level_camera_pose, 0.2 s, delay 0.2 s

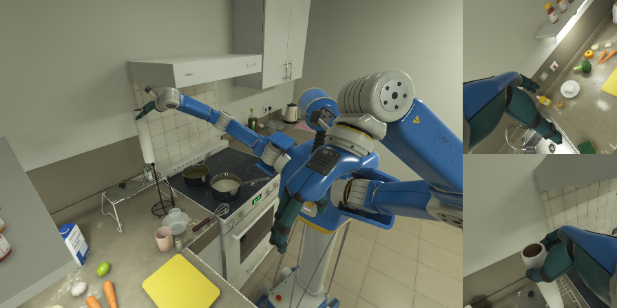R -451 298 989, -83 54 -14, -16 1 99, 44, tips 15 17 125, 21 75 126, 4 76 126. L 110 272 262, 0 100 0, 81 0 59, 96, tips 15 12 123, 21 -106 124, 4 -106 125. Base. Camera 910, -1 47 89, 100 3 0
R387574497417554486484501599044t500500500i500500500m500500500 L528568316500600500581500559096t500500500i500500500m500500500 B500500500

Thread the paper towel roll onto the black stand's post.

R389574502417554486484501599041t500502500i500499500m500498500 L528568315500600500581500559096
